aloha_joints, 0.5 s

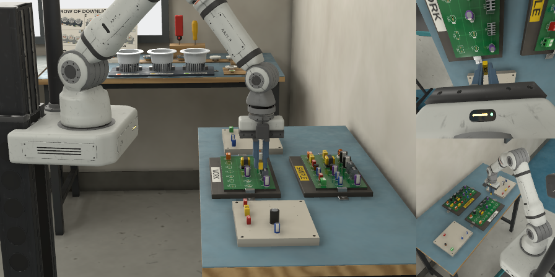R joints 19 39 102 -1 39 -118, 574 -181 95, 0 -1 -100, 99 15 0, 10. Torso joints 546. Base. Camera 670 -1866 680, -13 95 -29, 99 13 -1
[0.335, 0.686, 1.775, -0.013, 0.680, -2.051, 0.09, 0.546, 0.000, 0.000, 0.000]

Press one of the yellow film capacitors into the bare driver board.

[0.130, 0.592, 1.969, -0.007, 0.585, -1.851, 0.00, 0.546, 0.000, 0.000, 0.000]
